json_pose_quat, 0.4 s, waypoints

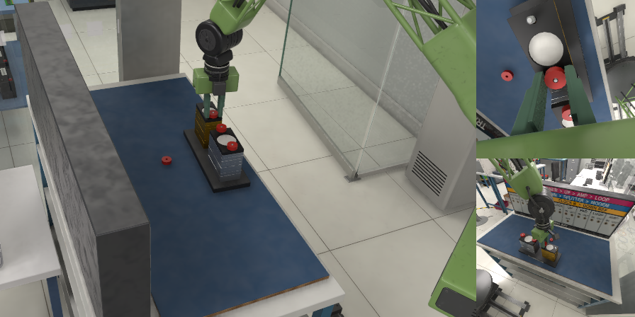R 872 -53 131, 0 0 -100, -64 -77 0, 25. Base. Camera 181 993 973, 39 -68 -62, -83 -56 9
{"arm": {"position": [0.872, -0.053, 0.131], "rotation": [0.001, 0.940, -0.342, 0.000], "gripper": 0.025}, "base": [0.000, 0.000, 0.000]}

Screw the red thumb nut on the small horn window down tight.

{"arm": {"rotation": [0.000, 0.775, -0.632, 0.000], "gripper": 0.000}}
